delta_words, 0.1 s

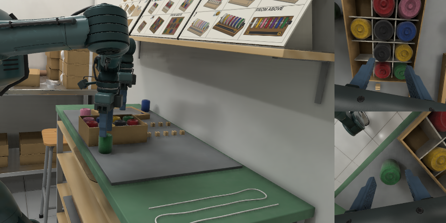R -166 287 930, 0 100 0, 7 0 100, 56. L -147 244 1111, -1 100 0, -29 0 96, 57. Base. Camera 369, 2 22 97, 100 -9 0

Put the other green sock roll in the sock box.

R down 12 tipaway 0 L right 0
